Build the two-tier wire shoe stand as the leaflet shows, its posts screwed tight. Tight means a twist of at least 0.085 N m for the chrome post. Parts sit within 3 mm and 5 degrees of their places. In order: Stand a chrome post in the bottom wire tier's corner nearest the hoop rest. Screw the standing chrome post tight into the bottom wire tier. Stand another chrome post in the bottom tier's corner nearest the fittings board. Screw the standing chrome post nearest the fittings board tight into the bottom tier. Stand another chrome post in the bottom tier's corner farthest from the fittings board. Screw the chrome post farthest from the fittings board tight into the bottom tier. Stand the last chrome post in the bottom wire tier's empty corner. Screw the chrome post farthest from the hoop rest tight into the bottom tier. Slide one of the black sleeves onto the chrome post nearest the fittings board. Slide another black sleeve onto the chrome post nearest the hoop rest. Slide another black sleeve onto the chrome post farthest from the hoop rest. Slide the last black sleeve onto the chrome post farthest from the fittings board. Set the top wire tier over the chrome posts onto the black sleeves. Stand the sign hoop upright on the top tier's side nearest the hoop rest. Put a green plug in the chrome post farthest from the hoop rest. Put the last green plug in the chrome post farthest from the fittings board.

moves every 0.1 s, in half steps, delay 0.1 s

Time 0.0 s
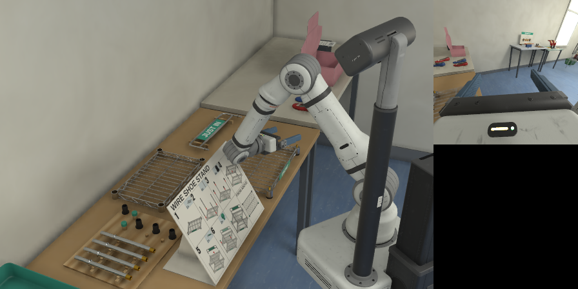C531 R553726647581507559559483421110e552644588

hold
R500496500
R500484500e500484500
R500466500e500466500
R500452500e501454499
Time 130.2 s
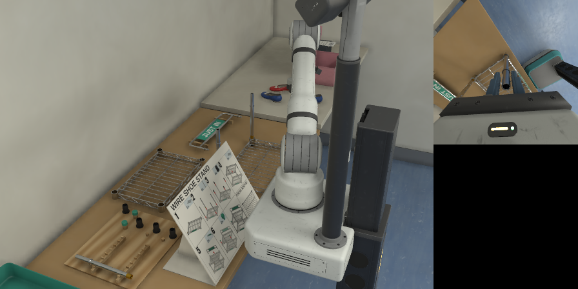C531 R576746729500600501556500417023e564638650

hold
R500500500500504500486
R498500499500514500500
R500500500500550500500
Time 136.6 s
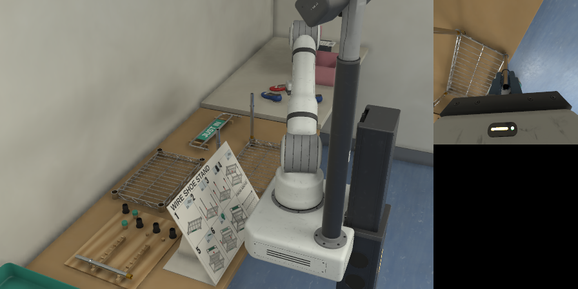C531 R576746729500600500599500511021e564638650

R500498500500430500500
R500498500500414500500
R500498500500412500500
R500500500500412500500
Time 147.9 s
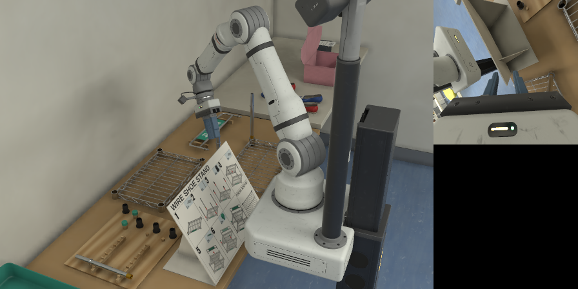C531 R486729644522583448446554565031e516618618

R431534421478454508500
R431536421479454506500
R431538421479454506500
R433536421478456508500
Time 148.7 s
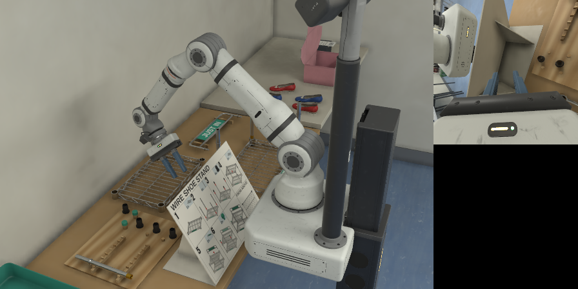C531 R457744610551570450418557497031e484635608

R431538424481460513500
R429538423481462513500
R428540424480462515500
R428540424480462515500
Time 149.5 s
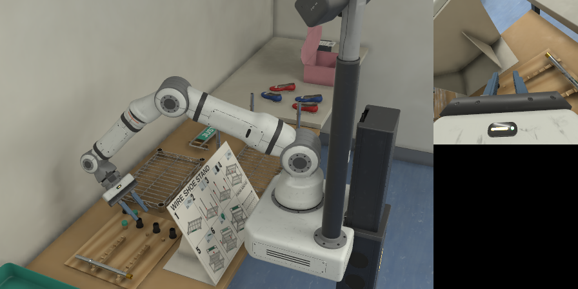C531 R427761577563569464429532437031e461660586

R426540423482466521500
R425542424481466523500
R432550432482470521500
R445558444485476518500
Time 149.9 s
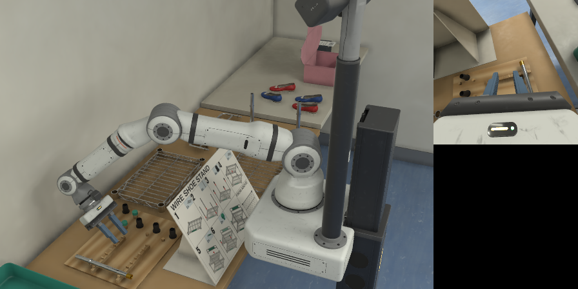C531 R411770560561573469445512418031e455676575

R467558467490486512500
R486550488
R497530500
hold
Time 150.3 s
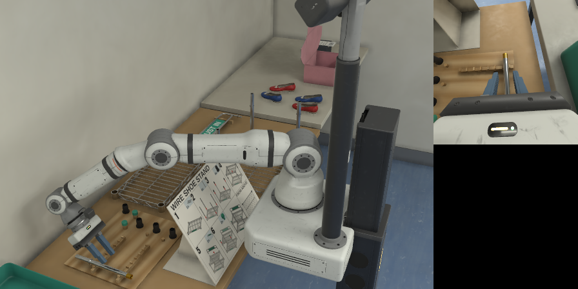C531 R404781552558576471455500411031e452692570

hold
hold
hold
hold
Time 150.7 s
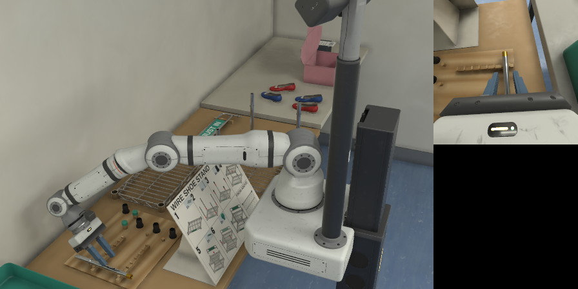C531 R404783553558576470454500411031e452693570

R512514495
R525532489
R523542488500500503500
R514542493
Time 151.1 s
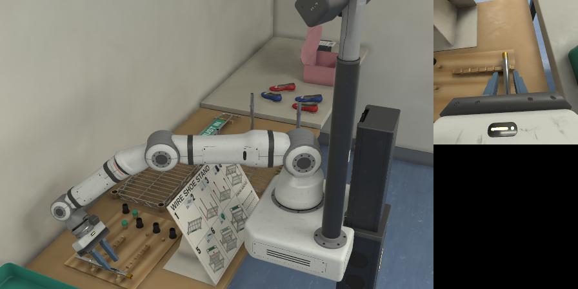C531 R407787551557576470454500411031e452692569

R505540497
R500534500
R500520500
hold
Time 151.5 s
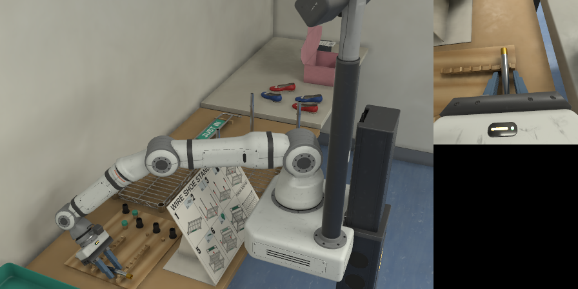C531 R408795550557577471454500411031e452696569

hold
hold
R500500500500500500468
hold
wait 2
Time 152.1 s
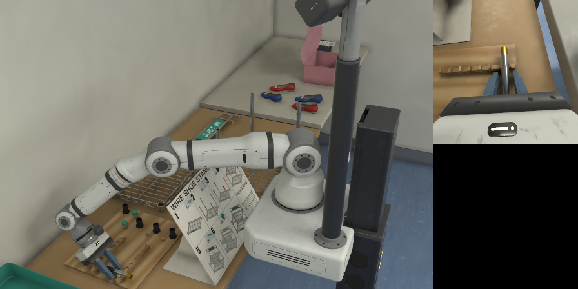C531 R408795550557577470454500411026e452697569

hold
hold
hold
hold
R500474500
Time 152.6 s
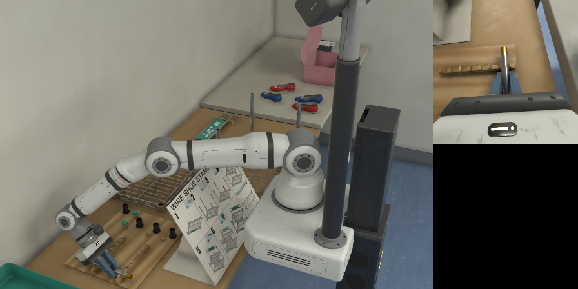C531 R408795550557577470454500411015e452697569

R502446501
R504424508502502501500
R510420519502504504500
R516426534504506508500
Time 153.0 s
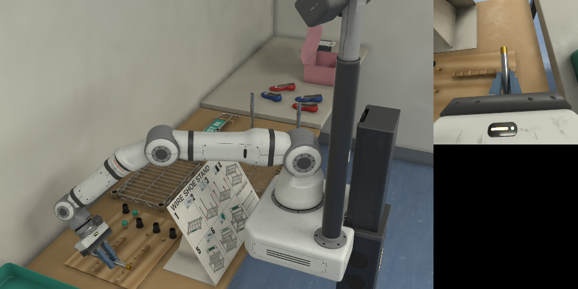C531 R409784552556578470453500412015e453688569

R523434550507508514500
R528440563509508521500
R532440568511510525500
R535438574511510527500
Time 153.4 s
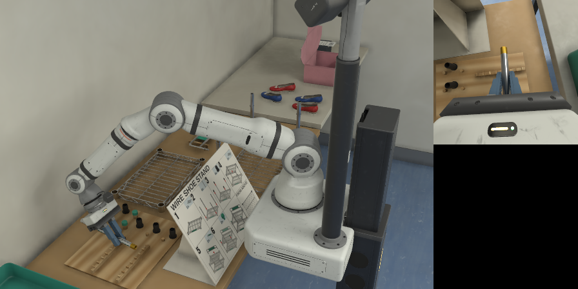C531 R413770563544585471448498415015e458664574

R534434578513510532500
R534434581514510533500
R534434581516510534500
R531434581517508535500
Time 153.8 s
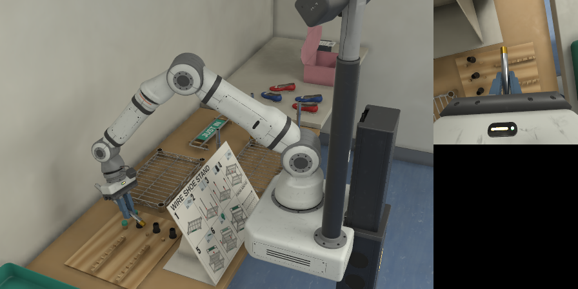C531 R420757579521595477442493419015e472638582

R531432581519508537500
R533430582520510538500
R533430582522510539500
R532430584523510538500
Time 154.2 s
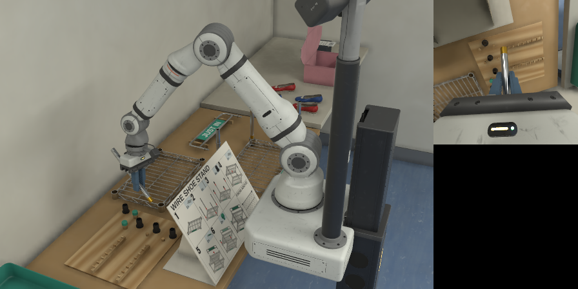C531 R427742597492599490439487422015e492619586

R532430584526510537500
R532430584526510537500
R533428585529510537500
R533426585530510536500
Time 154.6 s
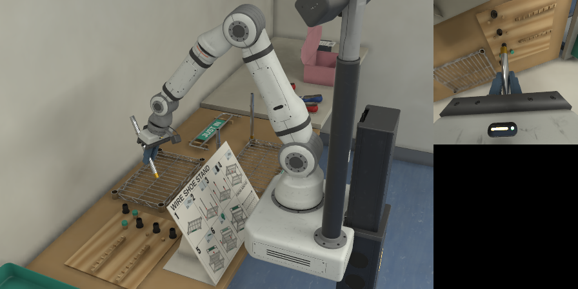C531 R433728615465593509438484423015e513607585

R534426584530510536500
R533428582530510533500
R531434578528510529500
R527448564523510522500
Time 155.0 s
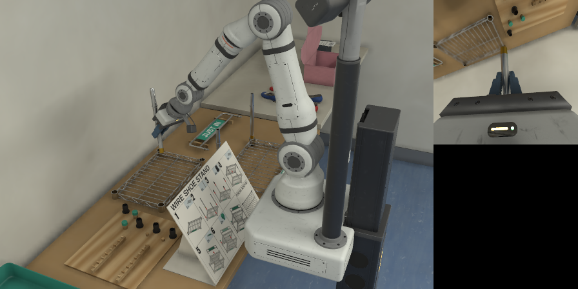C531 R440712632444577531436484424015e530601582

R521462546517508517500
R512480526511504509500
hold
R499500502
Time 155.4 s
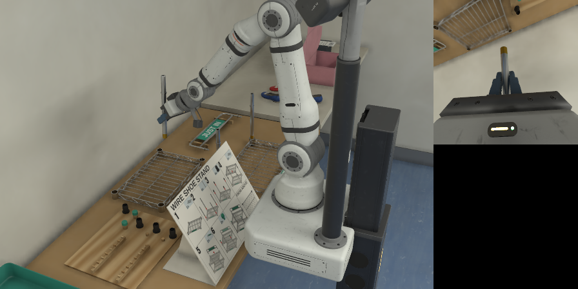C531 R444705641438567541435486426015e536600581

hold
hold
B496500498
B488500496
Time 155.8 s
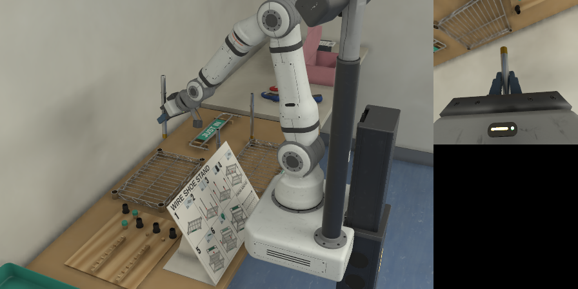C531 R444705641439567541435486426015e536600581

B479500492
B471500486
B463501481
B456501477
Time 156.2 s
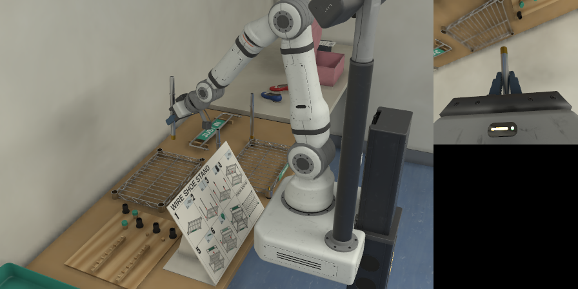C531 R453706638439568542434486426015e543600578

R503498500 B451501475
B448501473
R502498501 B446501470
B445501469
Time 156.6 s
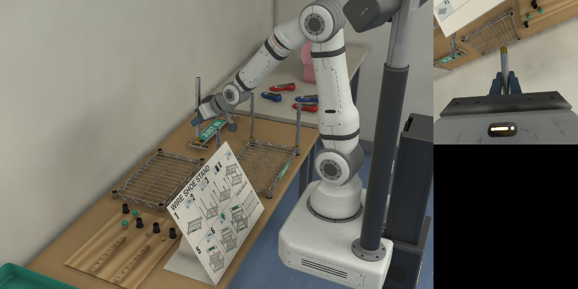C531 R476705633441567544431486429015e561600570

B447501469
B449502469
B453502470
B459502473
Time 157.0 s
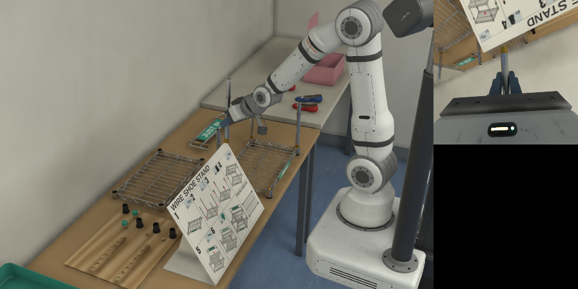C531 R500705629444567548427486433015e582600560

B466502477
B474503482
R498500499 B482503487
B491503493
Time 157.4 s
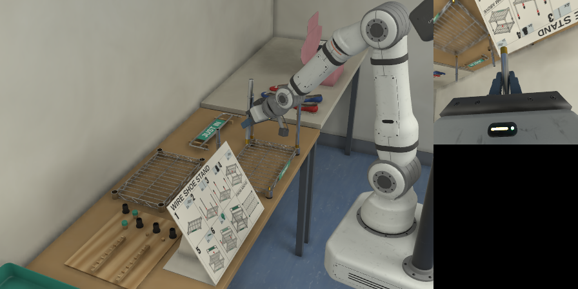C531 R516705627446567550424486437015e596600554

R497502501
hold
hold
hold
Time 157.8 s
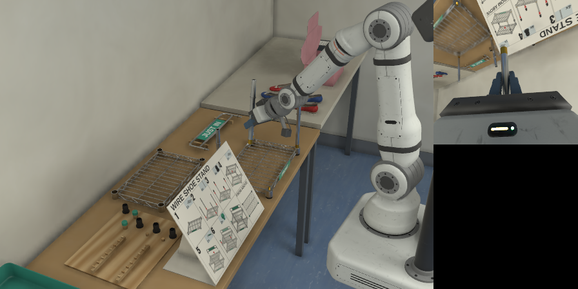C531 R517705627446567551423486437015e598600553

R509518508501502498500 B500500500
R518542517502502497500
R528564528505504496500
R534574534506506494500
